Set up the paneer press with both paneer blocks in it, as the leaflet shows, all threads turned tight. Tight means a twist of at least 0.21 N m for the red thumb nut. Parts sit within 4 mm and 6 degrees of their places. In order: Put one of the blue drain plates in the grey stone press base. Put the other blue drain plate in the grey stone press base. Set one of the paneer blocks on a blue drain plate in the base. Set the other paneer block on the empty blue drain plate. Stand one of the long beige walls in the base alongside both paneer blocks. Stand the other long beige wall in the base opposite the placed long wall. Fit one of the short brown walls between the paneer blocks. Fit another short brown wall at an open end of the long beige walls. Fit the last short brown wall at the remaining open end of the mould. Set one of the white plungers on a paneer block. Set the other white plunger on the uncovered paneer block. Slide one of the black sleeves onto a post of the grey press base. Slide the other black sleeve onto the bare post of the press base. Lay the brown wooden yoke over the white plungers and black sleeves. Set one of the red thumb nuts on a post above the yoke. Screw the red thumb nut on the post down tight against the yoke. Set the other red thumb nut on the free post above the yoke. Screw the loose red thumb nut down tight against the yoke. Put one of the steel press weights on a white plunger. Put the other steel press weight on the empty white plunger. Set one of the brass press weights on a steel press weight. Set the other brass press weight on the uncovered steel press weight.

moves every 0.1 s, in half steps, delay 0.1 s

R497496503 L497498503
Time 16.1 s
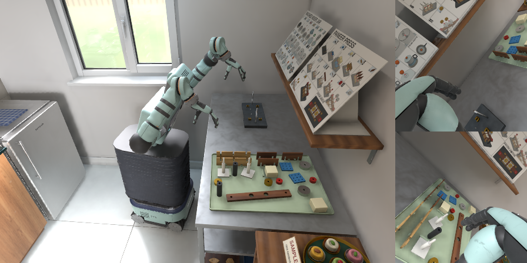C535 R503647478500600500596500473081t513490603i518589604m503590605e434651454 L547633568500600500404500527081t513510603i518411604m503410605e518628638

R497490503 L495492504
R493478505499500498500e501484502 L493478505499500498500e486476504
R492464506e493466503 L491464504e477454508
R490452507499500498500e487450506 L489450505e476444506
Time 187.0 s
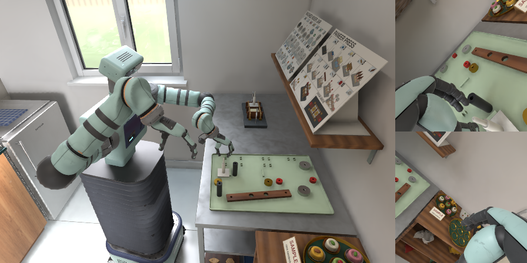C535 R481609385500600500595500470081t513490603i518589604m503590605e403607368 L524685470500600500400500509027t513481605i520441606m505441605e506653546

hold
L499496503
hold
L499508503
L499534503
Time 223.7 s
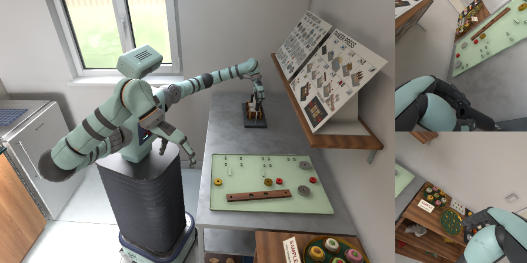C535 R481608378500600500589500454081t513490603i518589604m503590605e401607373 L585673574501600499460502591016t513474604i520446605m505445605e509650604

L497516499
L497502499
hold
hold
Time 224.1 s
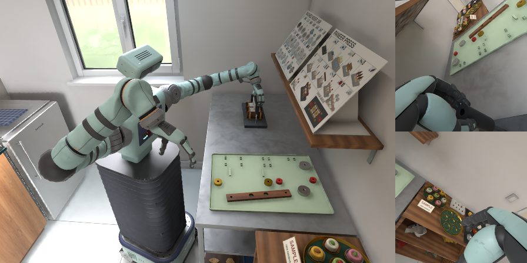C535 R481608378500600500589500454081t513490603i518589604m503590605e401607373 L585677574501600498460502591016t513474604i520446605m505445605e508653604

hold
L498522501
L498548501
L496558500
L497558499e496542491
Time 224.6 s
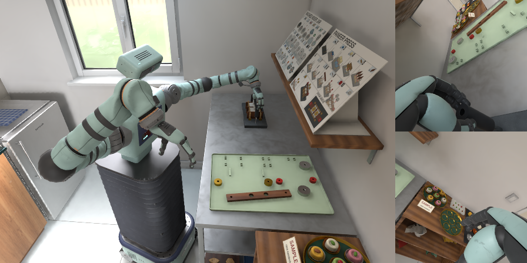C535 R481608378500600500589500454081t513490603i518589604m503590605e401607373 L585684574501600498460502591016t513474604i520446605m505445605e507656604

L498546501
L497532499
L496516500
hold
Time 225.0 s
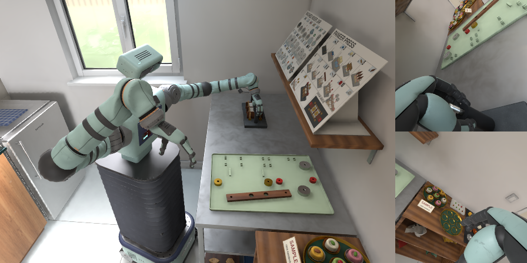C535 R481608378499600500589500454081t513490603i518589604m503590605e401607373 L585695574501600498460502591016t513474604i520446605m505445605e506663602

L497496499
hold
Lt501489497i499506498m500505498
Lt500496499i500502499m500502499
L497498499t500501500i500499500m500499500
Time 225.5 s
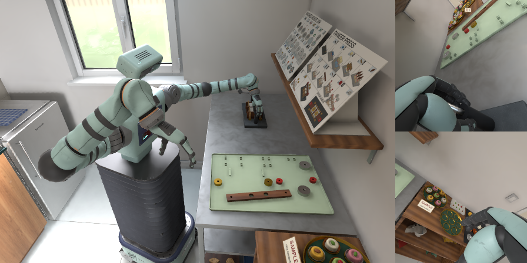C535 R481608378500600500589500454081t513490603i518589604m503590605e401607373 L585695574501600499460502591016t513475604i520446605m505445605e506663602

Lt500501500i500499500m500499500
Lt500502500i500498500m500498500
Lt500502500i500498500m500498500
Lt500506500i500494500m500494500
Lt500511500i500489500m500489500
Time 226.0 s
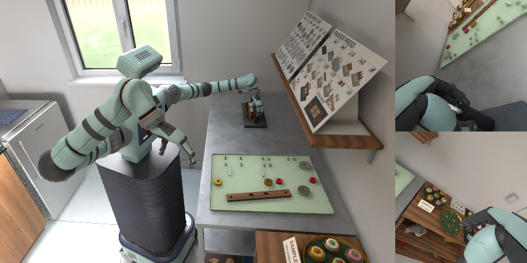C535 R481608378500600500589500454081t513490603i518589604m503590605e401607373 L585695574501600499460502591022t512477604i521443605m506443605e506663602

L498492501t500516500i499485500m500485500
L498476501t500518500i499483500m500484500
L497454497i500489500
L494428492
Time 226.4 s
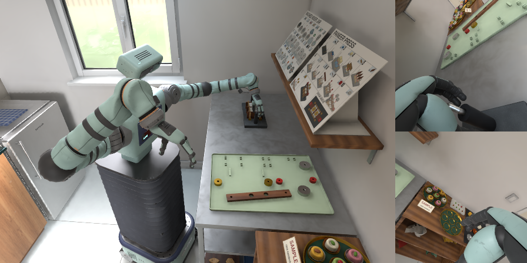C535 R481608378499600500589500454081t513490603i518589604m503590605e401607373 L585693574501600498459502591053t512493605i520427605m506427605e507662603

L492410482
L489416455500502500500i500499500
L484436428498506501500
L481470410498508501500
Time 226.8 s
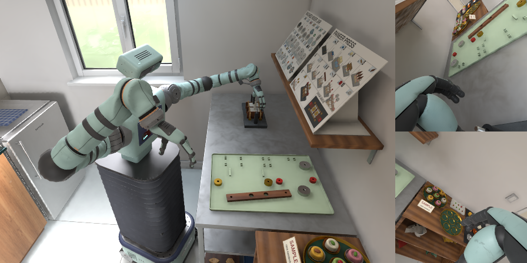C535 R481608378500600500589500454081t513490603i518589604m503590605e401607373 L584676569501600499460501592065t512500604i520422605m506422605e508654603

L480498400500508500500
L479514396499508498500
L479522396497508499500
L479526396498508501500
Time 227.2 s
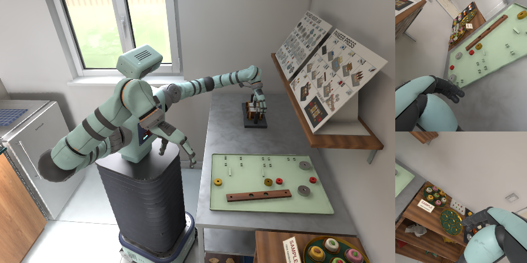C535 R481608378499600500589501454081t513490603i518589604m503590605e401607373 L580675548501600499466501594066t512500604i520421605m506422605e512655600

L479526396500508500500
L479526396500508500500e527536451
L479526396497508499500e530538443
L479524396497508499500e528534440
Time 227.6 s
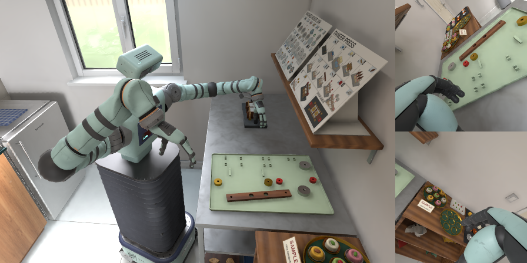C535 R481608378499600500589500454081t513490603i518589604m503590605e401607373 L576681525500600500471500596066t512500604i520421605m506422605e518661591

L478524398500508500500
L478524400500508500500
L480524400497508499500
L479524398497508499500
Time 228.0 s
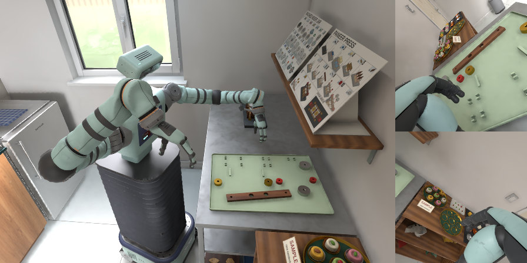C535 R481608378500600500589500454081t513490603i518589604m503590605e401607373 L571687501500600500477500597066t512500604i520421605m506422605e524667577

L478524398500508500500
L478524400500506500500
L480524400499506498500e506520413
L480524400499508498500e501518408
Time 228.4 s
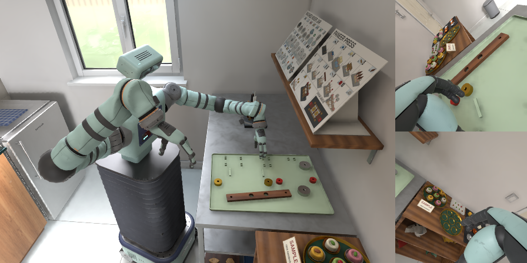C535 R481608378500600500589500454081t513490603i518589604m503590605e401607373 L567693478500600500483500599066t512500604i520421605m506422605e528671560

L480526400500508500500
L479526402500508500500
L481526401499508498500
L481526401499508498500
